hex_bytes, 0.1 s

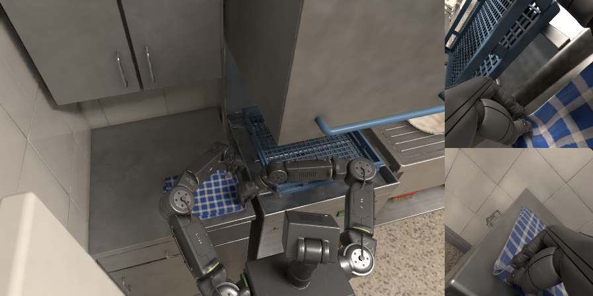R 67 1091 640, -18 98 -3, -96 -18 -22, 0, tips 11 29 105, 18 42 105, 3 42 107, -11 39 103, -23 40 92. L 37 1091 790, -22 97 9, -90 -17 -39, 0, tips 15 -32 104, 18 -43 106, 3 -38 106, -11 -38 102, -24 -40 92. Camera 1188, -1 76 65, 100 1 0

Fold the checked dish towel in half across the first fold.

800800800800800800FFF800800800800800800800800800800800800800800800800800800800800800FFF7E08E088D81473A85E7F47468407F979980D7F37A080D
